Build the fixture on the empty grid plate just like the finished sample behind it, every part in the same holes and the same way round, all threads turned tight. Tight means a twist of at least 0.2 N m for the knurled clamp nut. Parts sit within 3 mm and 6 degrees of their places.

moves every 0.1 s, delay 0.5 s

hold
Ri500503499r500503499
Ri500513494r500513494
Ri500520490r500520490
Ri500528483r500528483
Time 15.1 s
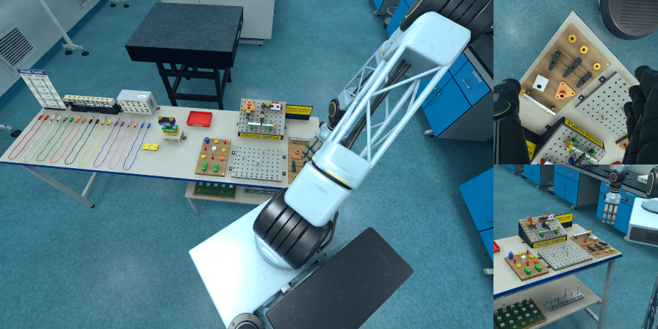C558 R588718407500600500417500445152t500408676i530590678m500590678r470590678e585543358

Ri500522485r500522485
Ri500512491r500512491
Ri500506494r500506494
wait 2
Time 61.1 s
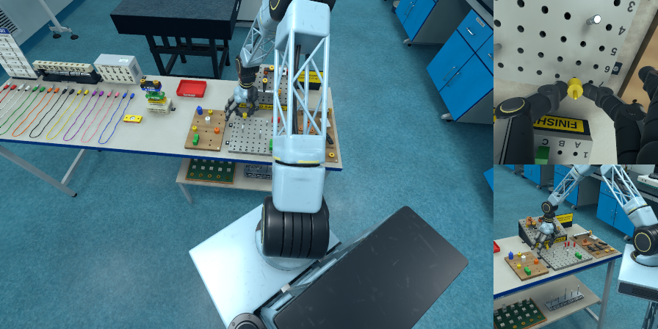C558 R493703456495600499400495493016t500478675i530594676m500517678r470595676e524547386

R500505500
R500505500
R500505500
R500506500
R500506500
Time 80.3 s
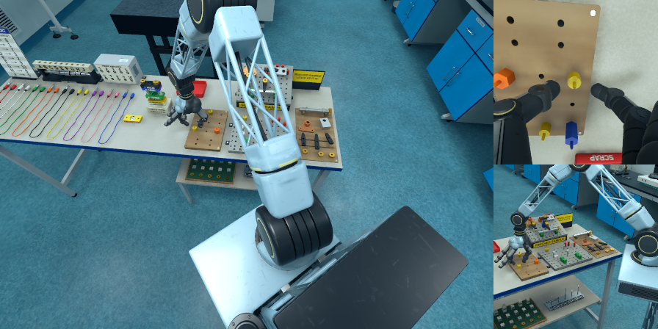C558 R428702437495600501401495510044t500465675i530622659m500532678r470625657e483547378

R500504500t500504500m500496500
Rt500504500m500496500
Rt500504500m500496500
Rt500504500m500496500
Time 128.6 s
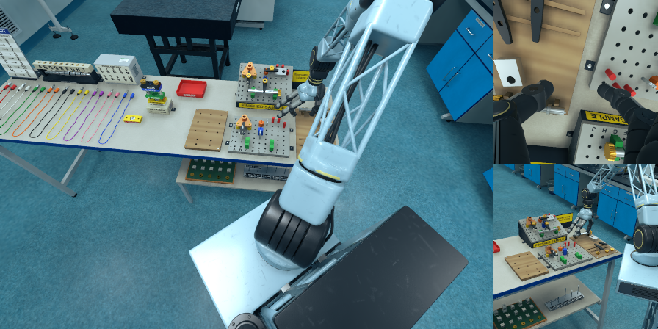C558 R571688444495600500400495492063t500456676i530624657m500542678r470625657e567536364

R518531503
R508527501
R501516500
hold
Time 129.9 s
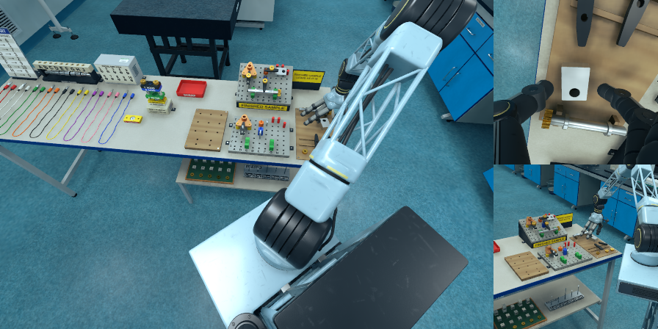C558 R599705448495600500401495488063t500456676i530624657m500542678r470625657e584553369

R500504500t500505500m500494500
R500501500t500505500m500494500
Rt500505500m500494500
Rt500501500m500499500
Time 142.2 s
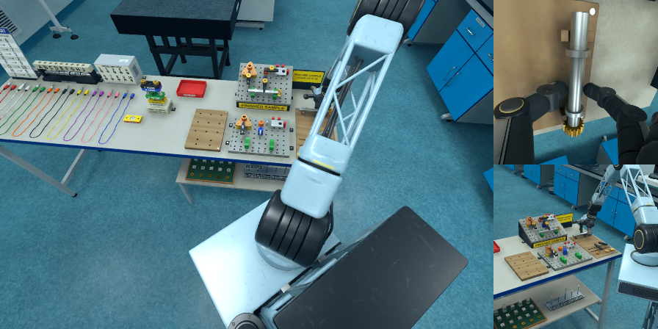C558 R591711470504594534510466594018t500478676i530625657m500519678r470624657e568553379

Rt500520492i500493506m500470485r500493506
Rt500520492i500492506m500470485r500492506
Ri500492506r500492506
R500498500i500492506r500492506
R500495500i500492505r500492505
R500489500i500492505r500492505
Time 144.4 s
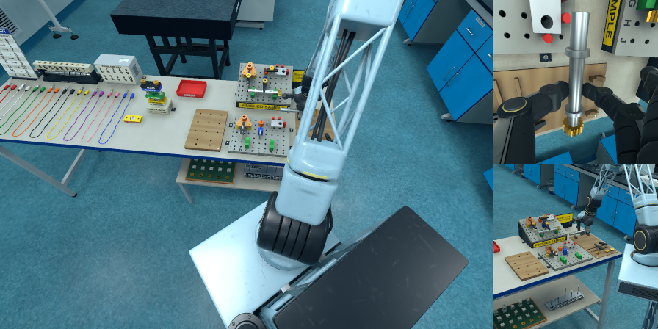C558 R555689443504593537510462592014t500480675i530596676m500517678r470595676e542523359

R452508464501500500500
R461517470
R472523477
R484525487
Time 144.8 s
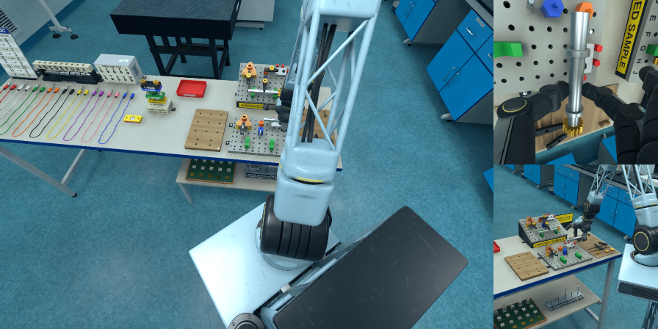C558 R531689425504592540510460591014t500480675i530595676m500517678r470595676e526518354

R492521495
R498512498
hold
hold
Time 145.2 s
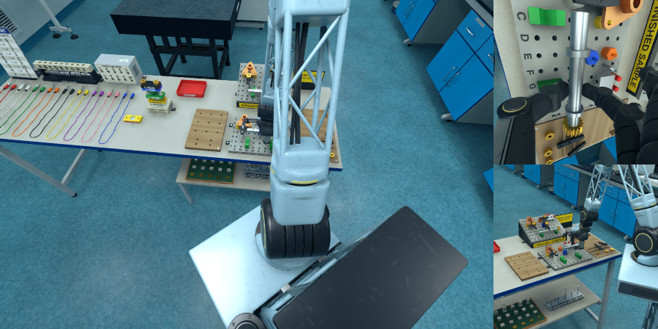C558 R515695413505591541510459591014t500480675i530595676m500517678r470595676e515520357

hold
hold
R500499500500499500500
R501499500
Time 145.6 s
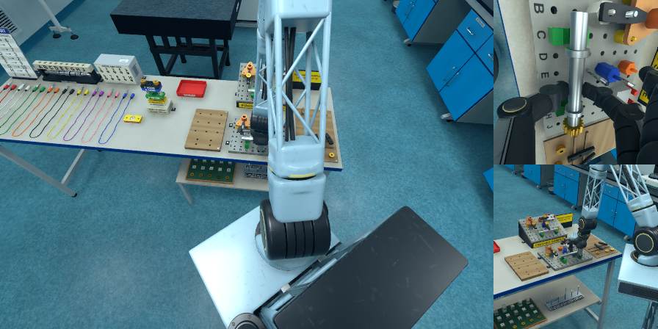C558 R513702411505591541510459591014t500480675i530595676m500517678r470595676e514524363

R501500500500499500500
R500502500
R499504500
R500504500
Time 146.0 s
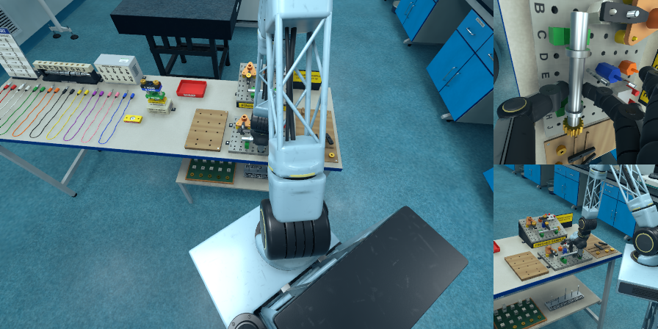C558 R513702411504591541510459591014t500480675i530595676m500517678r470595676e514524363

R500503500
R500503499
R500503499
hold
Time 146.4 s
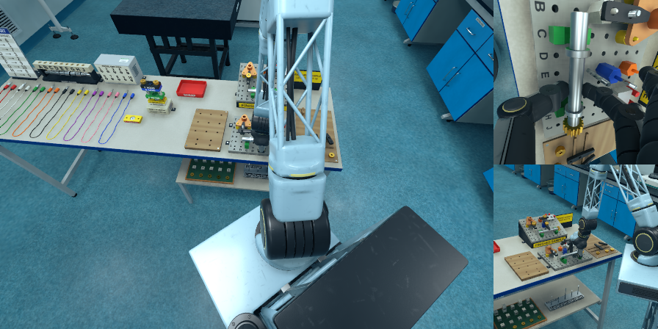C558 R513703412504591541509459591014t500480675i530595676m500517678r470595676e515525365

hold
hold
hold
R500500500t500510496m500484494
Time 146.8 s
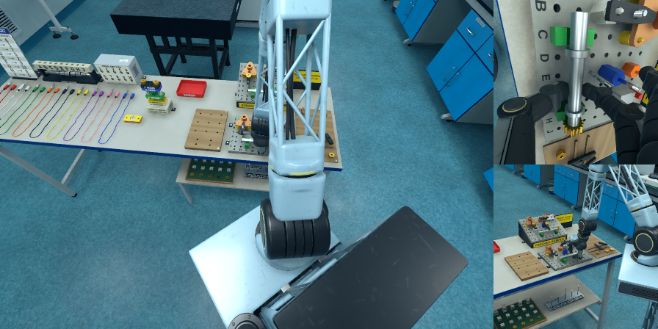C558 R513705412504591541509459591014t500480675i530595676m500517678r470595676e515527367

R500501500t500499500m500499500
Rm500501500
hold
R500499500t500499500
R500496500m500500499
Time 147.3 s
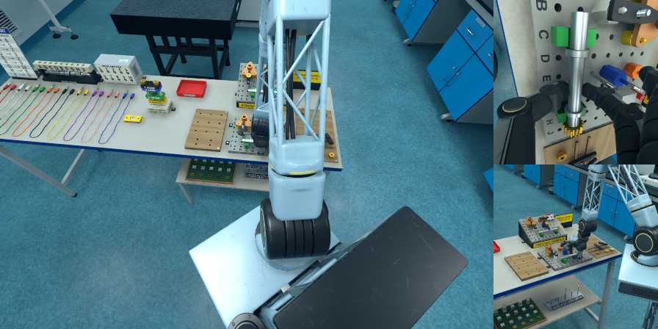C558 R513705412504591541509459591014t500480675i530595676m500517678r470595676e515527367

R500490500t500495500i500502499m500505500r500502499
R500484500t500495500i500515492m500506500r500515492
R500481500t500495500i500519489r500520489
R500482499i500519488r500520488
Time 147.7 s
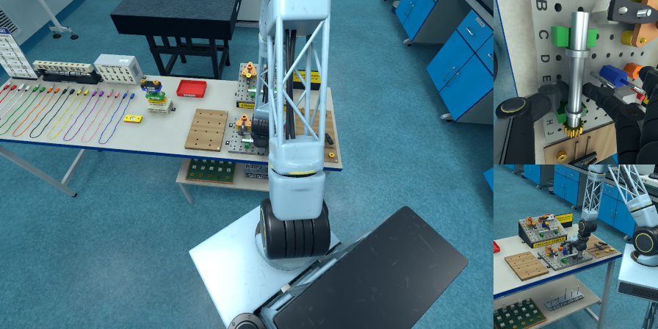C558 R513705412504591541509459591018t500477676i530595676m500519678r470595676e515527367

R500489500t500501500i500516489r500516489
Rt500501500i500512491r500511492
Rr500507494
Ri500503497
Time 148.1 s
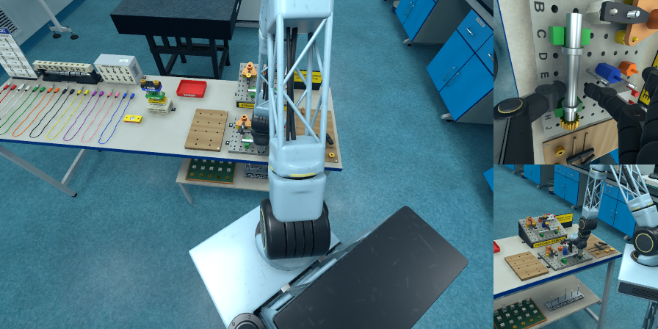C558 R513699412504591541509459591029t500472676i530609669m500524678r470610668e515523362

Rr500503497
R503495500t500496500i500503497m500504500
R508486501t500495500i500504496m500506500
R519481502499505500500t500495500
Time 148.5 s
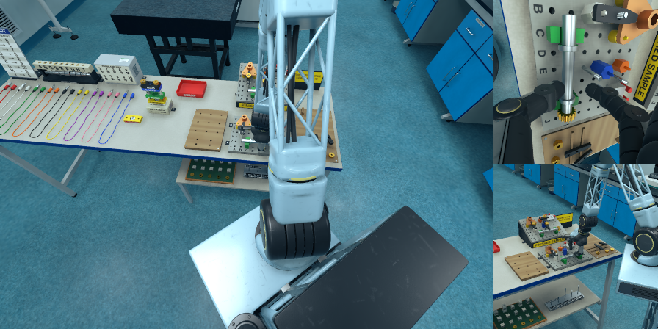C558 R513697412504591541509459591029t500473676i530623659m500524678r470622659e514521358

R534484503497513501500
R542491505495520502500
R542496506494525502500r500504496
R537499505493527502500
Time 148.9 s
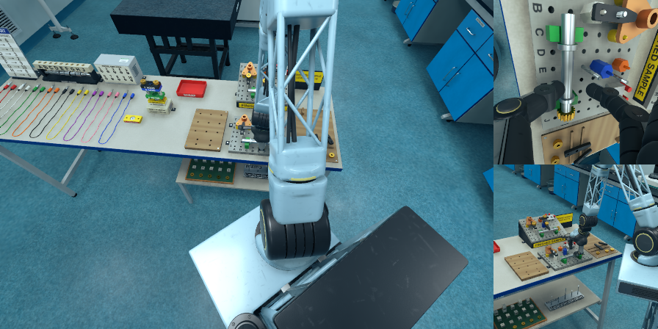C558 R516694412504591541509459591036t500470676i530622660m500528678r470622660e515519356

R534499505493528502500
R539499506493533504500
R544500506493538505500
R549500507493542507500
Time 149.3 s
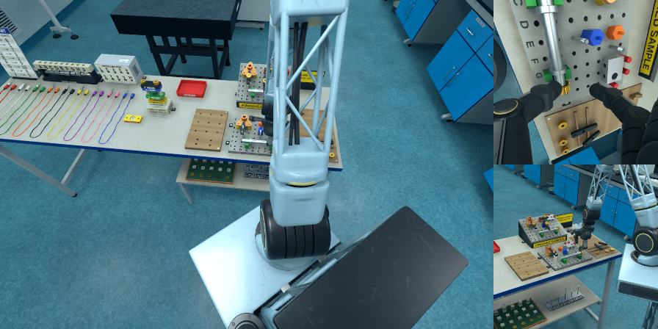C558 R531691414512594532536466587040t500468676i530622660m500530678r470622659e515516352

R554500508493545508500e483530535
R560503507495547510500e502533540
R563508507496547511500e521534542
R558516506498537509500e534532539
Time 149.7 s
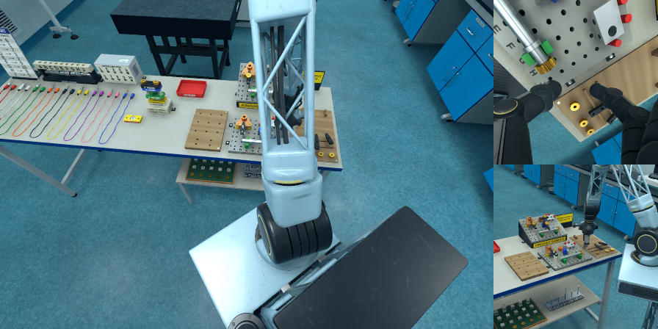C558 R548690415516598515575478563040t500467676i530622660m500530678r470622659e503521357

R549525505500524505500
R531531502501511502500
R515531501
R505521500
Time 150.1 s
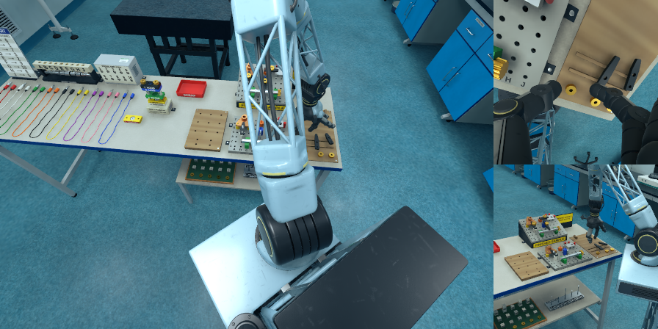C558 R569692417507600501599492512040t500467676i530622660m500530678r470622659e504534372

R501510500500500499500
hold
hold
hold
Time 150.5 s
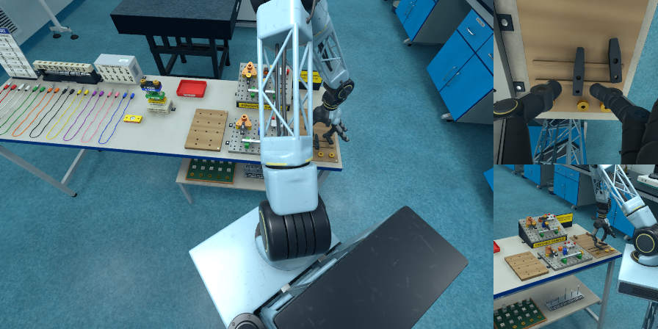C558 R583703419502600499599498489040t500467676i530622660m500530678r470622659e516544384

R499506500501499500500t500502500i500503497m500498500r500503497
R499512500t500505500m500495500
R500515500
R501513501t500505500m500495500
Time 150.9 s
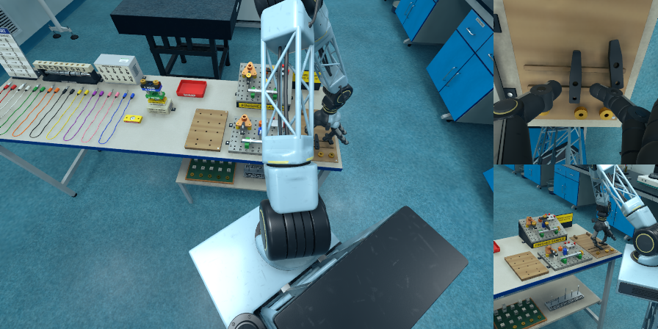C558 R583705419503600499599497489040t500467676i530622660m500530678r470622659e517546385

R500509500t500505500m500495500
R500506500t500505500m500495500
Rt500505500m500495500
R500501500t500505500m500495500
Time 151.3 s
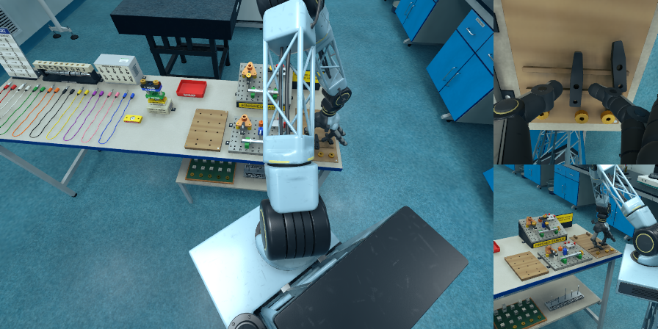C558 R583709419503600500599497490033t500471676i530621660m500527678r470621660e518548386

Rt500505500m500495500
Rt500505500m500500501
Rt500503499m500495498r500503497
Rt500509496i500500499m500484493r500500499
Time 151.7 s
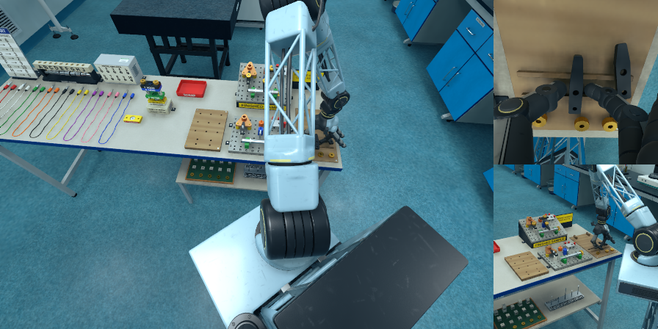C558 R583712419503600500599497490021t500477676i530621660m500521678r470621660e520550388

R500499500t500515493i500497503m500473487r500497503
R500496500t500517492i500494505m500472487r500494505
R500489499t500518492i500494505m500472487r500494505
R499481499t500517493i500493505r500493505
R495471500i500494504r500494504
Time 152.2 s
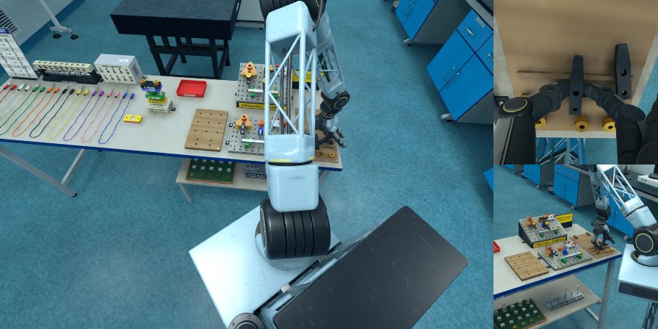C558 R583712419503600500599497490015t500480676i530619662m500518678r470619662e520549388

R488464501500499500500i500496503r500496503
R476462501500494500500i500495503r500495503
R465465501500487500500e472474474
R461474502499473500500i500498501r500498501
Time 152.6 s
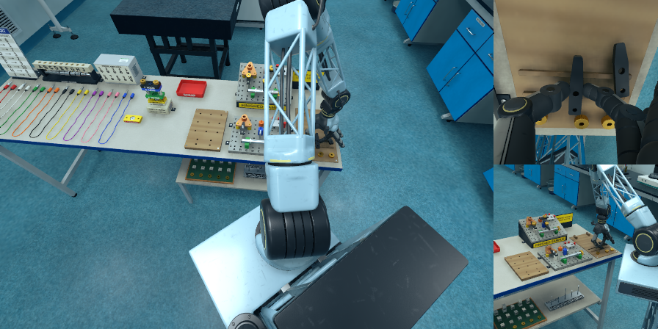C558 R583709419503600500599497490014t500481675i530613667m500518677r470612667e519547386

R461483502499460500500i500497502r500497501
R465491502499452500500i500496502r500496502
R468494501500451500500
R469497501500451500500i500498501r500495503
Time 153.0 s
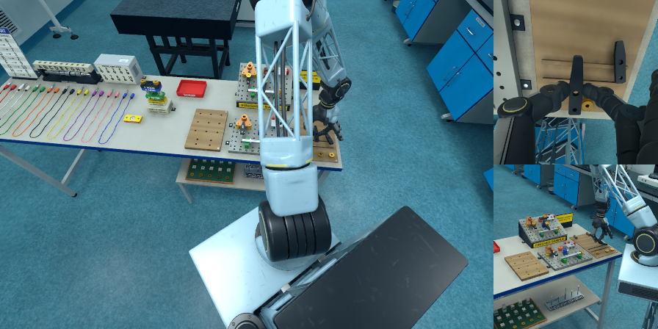C558 R574694419503600501600497498014t500481675i530606671m500518677r470606671e510537377

R470498501500451500500i500498501
R472499502499451501500
R472499502499451501500
R473499501500451500500
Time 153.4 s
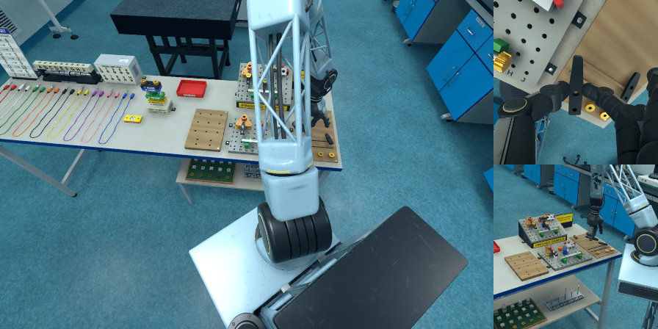C558 R560689420502600502583497556014t500481675i530602673m500518677r470602673e509528368

R473499501500451500500i500498501e509494492
R472499501500451500500e508496494
R472500502500452500500e509497496
R471500501500452500500e509497497
